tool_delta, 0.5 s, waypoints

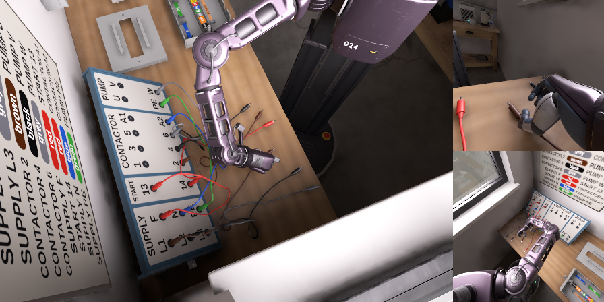R 167 915 318, 28 86 42, 91 -9 -41, 10, tips 14 23 90, 14 56 92, 6 37 62, -8 34 55, -18 33 50. Base. Camera 958, 4 94 34, 100 -4 0

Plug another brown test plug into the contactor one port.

R504498513480497536501t500500500i500499499m500500500r500500500l500500500 B500500500
